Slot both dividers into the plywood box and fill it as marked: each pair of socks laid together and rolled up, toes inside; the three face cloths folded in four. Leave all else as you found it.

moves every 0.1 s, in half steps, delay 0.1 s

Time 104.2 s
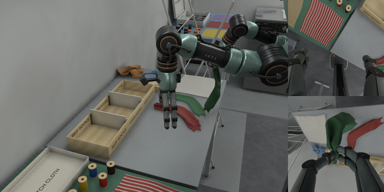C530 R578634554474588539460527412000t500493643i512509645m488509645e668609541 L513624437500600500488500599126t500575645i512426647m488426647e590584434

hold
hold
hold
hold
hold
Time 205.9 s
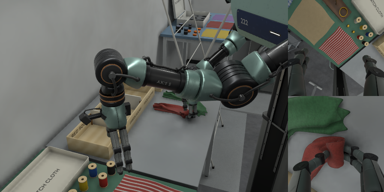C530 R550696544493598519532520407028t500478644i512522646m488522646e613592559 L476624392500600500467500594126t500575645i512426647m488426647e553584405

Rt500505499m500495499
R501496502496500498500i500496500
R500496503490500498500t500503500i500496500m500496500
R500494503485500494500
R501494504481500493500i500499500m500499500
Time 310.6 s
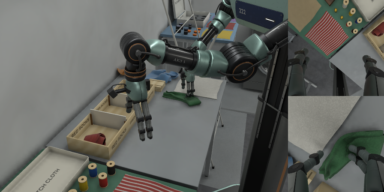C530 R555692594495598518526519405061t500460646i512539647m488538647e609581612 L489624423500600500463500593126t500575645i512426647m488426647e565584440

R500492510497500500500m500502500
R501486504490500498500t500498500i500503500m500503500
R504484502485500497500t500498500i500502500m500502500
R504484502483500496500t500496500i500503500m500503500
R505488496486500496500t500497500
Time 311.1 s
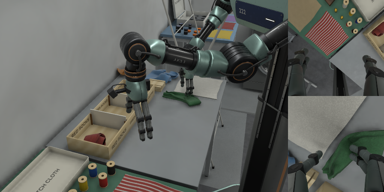C530 R554690596497599511526511404067t500458646i512541647m488542647e601572620 L489624423500600500463500593126t500575645i512426647m488426647e565584440

R505494488489500496500t500496500i500504500m500504500
R509496477490500498500
R513496469490500498500t500496500i500504500m500504500
R515498464490500498500t500496500i500504500m500504500
R515498464493500498500t500496500i500504500m500504500
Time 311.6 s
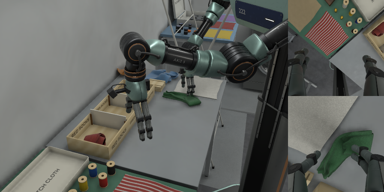C530 R556689591500600501526500404077t500452646i512546647m488546647e601572620 L489624423500600500463500593126t500575645i512426647m488426647e565584440

R513498466494500499500t500496500i500504500m500504500
R513498469t500497500i500504500m500504500
R511500473500500500500t500496500i500504500m500504500
R509502477503500500500
R509506480506500501500t500496500i500504500m500504500
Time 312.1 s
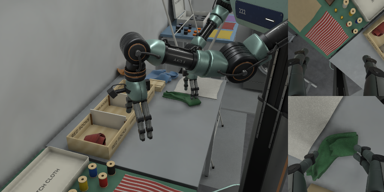C530 R559689583501600497526497404087t500447646i512551647m488551647e606575617 L489624423500600500463500593126t500575645i512426647m488426647e565584440

R510508481507500502500
R507508484508500504500t500497500i500503500m500503500
R505510488508500504500
R503512495507500502500
R503514497507500502500
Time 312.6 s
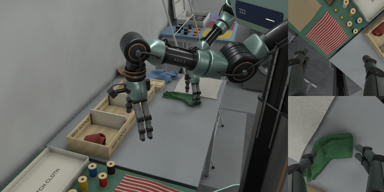C530 R560692579499600504526504404096t500443646i512555647m488556647e614584607 L490624423500600500463500593126t500575645i512426647m488426647e565584440

R502516499507500502500
R503514500507500502500
R503512500
R503508497503500500500
hold
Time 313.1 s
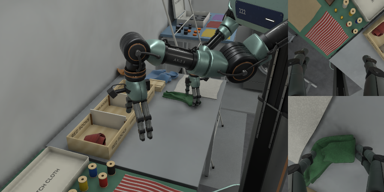C530 R560696579497600509526509404096t500443646i512556647m488556647e617587603 L489624423500600500463500593126t500575645i512426647m488426647e565584440

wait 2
Rt500503500m500499500
R503500497t500507500i500497500m500496500
Rt500504500i500496500
R503500495498500501500t500503500m500496500
R502500493i500496500m500496500
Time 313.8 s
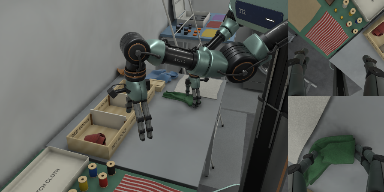C530 R560696579498600510526510404088t500448646i512553647m488553647e617588601 L489624423500600500463500593126t500575645i512426647m488426647e565584440

R505500493i500496500m500496500
R505498493t500502500i500496500m500496500
R505498493t500507500i500496500m500496500
R502498493t500503500i500496500m500495500
R502498493t500506500i500496500
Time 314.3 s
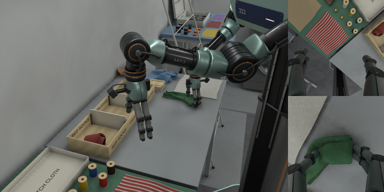C530 R561697577497600509526509404079t500452646i512548647m488547647e618589600 L489624423500600500463500593126t500575645i512426647m488426647e565584440

R504498492503500500500t500507500i500496500m500495500
R504498492t500509500i500496500m500495500
R504498492i500495500m500495500
R505498493501500502500t500504500i500492500m500495500
R503498495503500500500t500505500i500495500m500495500
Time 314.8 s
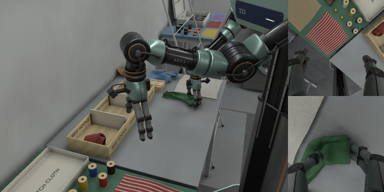C530 R561697575497599510526511404064t500460646i512542647m488541647e620590598 L489624423500600500463500593126t500575645i512426647m488426647e565584440

R503498495503500500500t500505500i500495500m500495500
R504498492504500502500t500505500i500495500m500495500
R504498492504500502500t500505500i500495500m500495500
R504498492504500502500t500505500i500495500m500495500
R505498493504500502500t500505500i500494500m500495500
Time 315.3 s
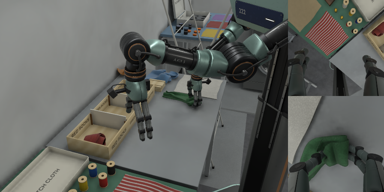C530 R562697574496599514526514405049t500468646i512534647m488533647e622592594 L489624423500600500463500593126t500575645i512426647m488426647e565584440

Ri500494500m500495500
R503500497t500504499i500497499m500497499
Rt500508498i500495499m500494499
Rt500508498i500495499m500494499
R502498499t500505499i500497499m500497499
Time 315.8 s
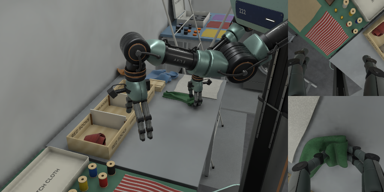C530 R562697573496599515526516405037t500474645i512528646m488527646e623592592 L489624423500600500463500593126t500575645i512426647m488426647e565584440

Ri500498500m500498500
hold
Rt500500501
Rt500499501m500500501
Rt500497501i500501500m500501500
R503498500503500500500i500500501m500500501
Rt500497500
Rt500501500
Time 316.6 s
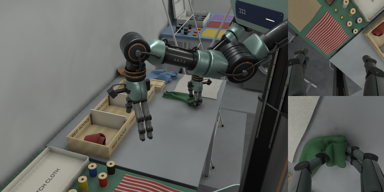C530 R562697573496599516526516405031t500477645i512525646m488524646e623593592 L489624423500600500463500593126t500575645i512426647m488426647e565584440

R502498499501500502500t500505499i500497499m500497499
R502498499500500500500t500509498i500495498m500494498
R501496502496500498500t500509498i500493498m500493498
R500494503490500498500t500507498m500494498
R503494503483500496500t500504499m500496499
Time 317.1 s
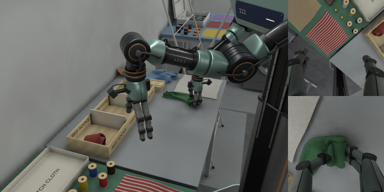C530 R562696573496599514526515405018t500484644i512519645m488519645e622592594 L490624423500600500463500593126t500575645i512426647m488426647e565584440

R501494504478500495500i500498500m500498500
R501496504475500495500t500498501i500500501m500500501
R502496506474500493500t500494502i500502501m500503501
R501494504475500492500t500492502i500503501m500504501
R500492503474500493500m500503501
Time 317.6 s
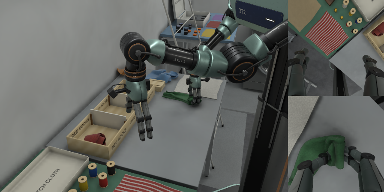C530 R562695574501600495527495404016t500484644i512518646m488517646e615586605 L489624423500600500463500593126t500575645i512426647m488426647e565584440

R501492504472500492500t500497501
R502494506472500492500
R501494504471500493500
R499494506471500493500
R499494506472500492500
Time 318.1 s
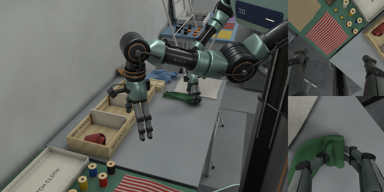C530 R562694575509594468525467409025t500479645i512520646m488520646e604579615 L489624423500600500463500593126t500575645i512426647m488426647e565584440

R499494506472500492500t500502500i500499500m500499500
R501494507471500493500t500505498i500497499m500497499
R499496506472500495500t500508497i500494498m500494498
R500496503481500495500t500506498i500496499m500495499
R501496502487502497500t500502500m500498500
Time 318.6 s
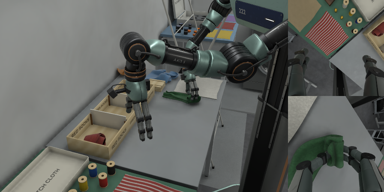C530 R561693576515583447522445420018t500483644i512518646m488517646e600580616 L489624423500600500463500593126t500575645i512426647m488426647e565584440

Rt500499501i500500501
R503498497497500500500
Rt500499501m500501501
R502498499t500499501
Ri500501500
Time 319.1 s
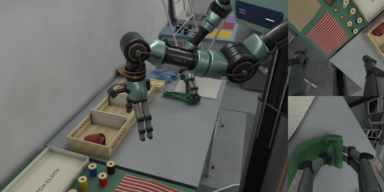C530 R561692576516580442521440423016t500483645i512516646m488517646e599581615 L489624423500600500463500593126t500575645i512426647m488426647e565584440

R501498502t500498500i500502500m500501500
R501498502503500500500t500495500i500504500m500504500
R501496502t500494500i500505500m500505500
R501496504503500500500t500494500i500506500m500506500
R502496506504500502500
R501496507504500502500t500496500i500504500m500504500
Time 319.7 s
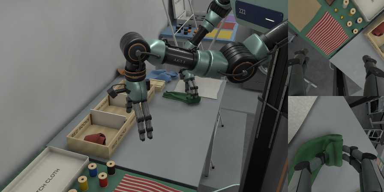C530 R561692577515581443521441422028t500477645i512522646m488522646e598581615 L489624423500600500463500593126t500575645i512426647m488426647e565584440

R499496506503500500500m500503500
R501496507503500500500t500497500i500503500m500503500
R499496508504500502500
R499496511t500497500i500503500m500503500
R499496514503500500500
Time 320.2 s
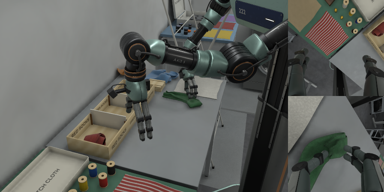C530 R560692580515583446522444420037t500472645i512527646m488526647e597578617 L489624423500600500463500593126t500575645i512426647m488426647e565584440

R499496514504500502500m500502500
R499496514504500502500i500501500
R499498514504500502500t500499500m500501500
R499498514507500502500
R499498511507500502500
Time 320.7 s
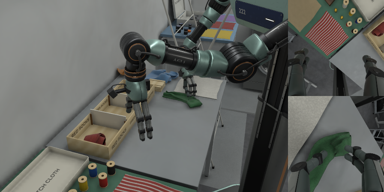C530 R559691584514585450523448418041t500470645i512528646m488529647e596576619 L489624423500600500463500593126t500575645i512426647m488426647e565584440

R499496511507500502500
R498496510510500502500
R499498508513500503500
R501498507514500504500t500501500m500499500
R502496506518500506500t500504500i500497500m500496500
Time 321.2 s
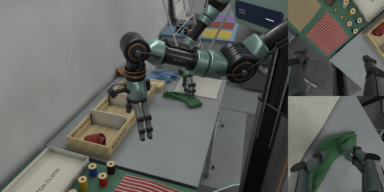C530 R558691587512590458524457413042t500470645i512528646m488529647e596573621 L489624423500600500463500593126t500575645i512426647m488426647e565584440

R503496503524500506500t500500501i500501500m500499500
R503494500528500508500t500503500i500497500m500497500
R502494499525500508500t500501500i500499500
R502496499521500506500t500503499
R502496499514500504500t500501500
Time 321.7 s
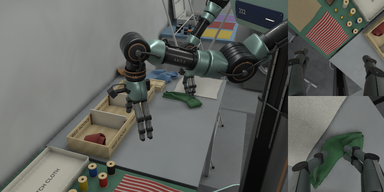C530 R558691588506597477526477406036t500473645i512526646m488525647e597570622 L489624423500600500463500593126t500575645i512426647m488426647e565584440

R503498500507500502500t500502500i500499500m500499500
R503498500t500505499i500496499m500496499
Rt500501500i500499500m500499500
Rt500499500m500501500
R503498497t500496501i500502501m500503501
R502496493503500500500
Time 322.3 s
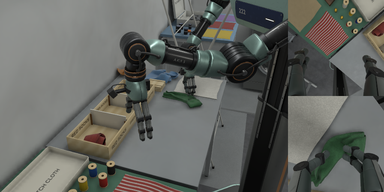C530 R558691588505598482526481405032t500475645i512525646m488524646e599570622 L489624423500600500463500593126t500575645i512426647m488426647e565584440

R504494486506498501500t500494500i500505500m500506500
R506494479508494504500
R508492475511494504500t500495500i500505500m500506500
R507492471511496504500t500494500i500506500m500506500
R507492471511496504500t500494500i500506500m500506500
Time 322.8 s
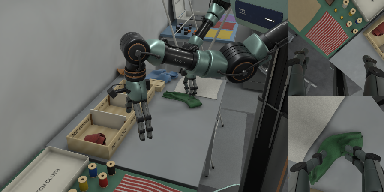C530 R558690585504599488529487405044t500469645i512530646m488530647e602572620 L489624423500600500463500593126t500575645i512426647m488426647e565584440

R507494474511496504500t500493500i500508500m500507500
R506496476510498502500
R508498478507498502500t500494500i500507500m500507500
R507500481507498502500t500494500i500505500m500506500
R507502481507500502500t500493500i500506500m500507500
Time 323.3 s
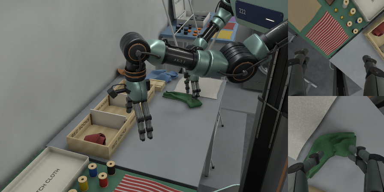C530 R560689578501600497533497405064t500459645i512540646m488540647e611580612 L489624423500600500463500593126t500575645i512426647m488426647e565584440

R507504481507500502500i500505500m500505500
R507506484505500503500t500495500i500506500m500505500
R507506486505500503500t500496500i500505500m500505500
R505508491504500502500
R505510493506500501500t500498500
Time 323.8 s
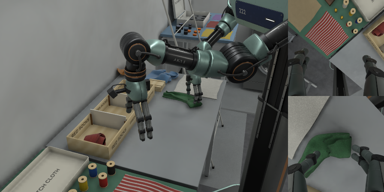C530 R561691574499600503532503405079t500452645i512548647m488548647e617585604 L489624423500600500463500593126t500575645i512426647m488426647e565584440

R505512496506500501500
R503514497505500503500
R502516499505500503500
R503514497504500502500
R503512497504500502500
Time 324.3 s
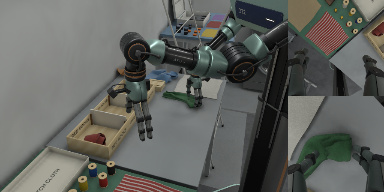C530 R561695573497600508532508406081t500450645i512549646m488549647e620590598 L489624423500600500463500593126t500575645i512426647m488426647e565584440

R503508497t500501500i500499500m500498500
R502502499503500500500
R502500499m500501500
R503498497501500502500t500504500i500497500m500498500
R503498497t500501500i500498500
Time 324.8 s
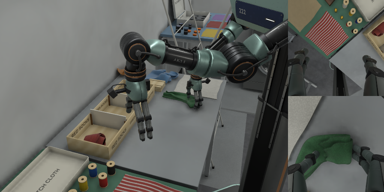C530 R561696573497599510532510406080t500451645i512548646m488548647e621591596 L489624423500600500463500593126t500575645i512426647m488426647e565584440

R505498496501500502500t500504500i500495500m500495500
Rt500503500i500495500m500495500
R503498495t500503500i500495500m500495500
R502500496503500500500t500508500i500495500m500495500
R502500496t500505500i500495500m500495500
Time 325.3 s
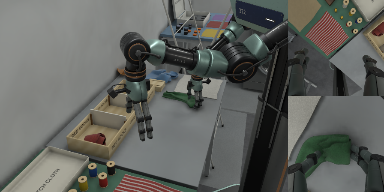C530 R562696572496599511532512406069t500456645i512542646m488542647e622592594 L489624423500600500463500593126t500575645i512426647m488426647e565584440

R505498496503500500500t500505500i500495500m500495500
R505498496504500502500t500505500i500495500m500495500
R503498495i500495500m500495500
R503498495503500500500t500505500i500495500m500495500
R503498495503500500500t500505500i500495500m500495500
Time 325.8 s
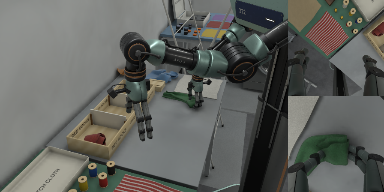C530 R562697571495599513532514406055t500464645i512535647m488536647e623592592 L489624423500600500463500593126t500575645i512426647m488426647e565584440

Rt500505500i500495500m500495500
R502498499501500502500t500502500i500498500m500498500
R503498500t500505499i500496499m500495499
Rt500509498i500493499m500493498
Rt500509498i500493499m500493499
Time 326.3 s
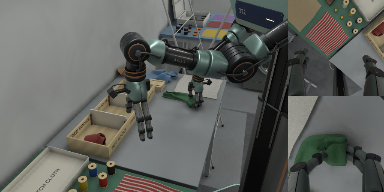C530 R562696571495599515532516407041t500471645i512529646m488529646e624593590 L489624423500600500463500593126t500575645i512426647m488426647e565584440

Rm500495499
Rt500502500i500497500m500497500
Rt500500501
hold
Rt500499501m500500501
hold
R502498499504500502500t500498501i500501501m500501501
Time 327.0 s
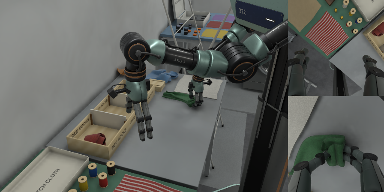C530 R562696571495599515532516407029t500477645i512523646m488523646e624593590 L489624423500600500463500593126t500575645i512426647m488426647e565584440

R502498499508500504500t500498501i500502501m500502501
R502496499514500504500t500497500i500503500m500502500
R503496497518500506500t500501500i500499500m500499500
R503496497519500507500t500501500i500499500m500499500
R503496497519500507500t500503500i500498500m500497500
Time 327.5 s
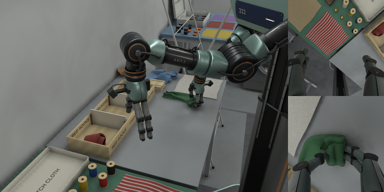C530 R562696571491596526531527409032t500475645i512524646m488524647e627595584 L489624423500600500463500593126t500575645i512426647m488426647e565584440

R503498497518500506500t500506498i500496499m500495499
R503500497518500506500t500509497i500493498m500493498
R502500499518500506500t500508498m500493498
R503498497516500507500i500495499
R502498496515500506500t500503500i500496500m500496500
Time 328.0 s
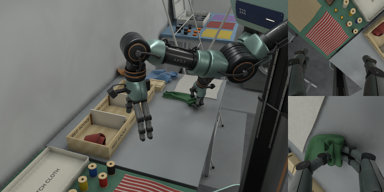C530 R562696571485589543529545416015t500485643i512517645m488516645e632598569 L489624423500600500463500593126t500575645i512426647m488426647e565584440

R502498496514500504500t500503500m500497500
R503500497511500504500t500503500i500497500m500497500
R503500497509500505500t500504500i500497500m500497500
R502500499508500504500t500503499i500497499m500497499
R502500499507500502500t500504499i500496499m500496499
